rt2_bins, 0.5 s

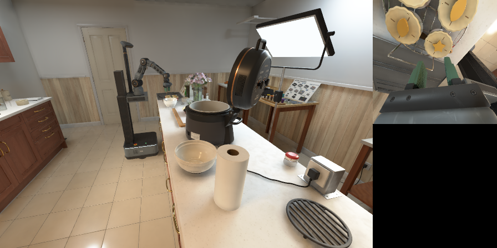R 443 -242 140, 0 0 -100, -83 -56 0, 40. Base. Camera 204 -2320 545, 21 89 -40, 97 -24 -1

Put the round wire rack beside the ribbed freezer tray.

0 128 139 129 128 128 199 145 128 128 128
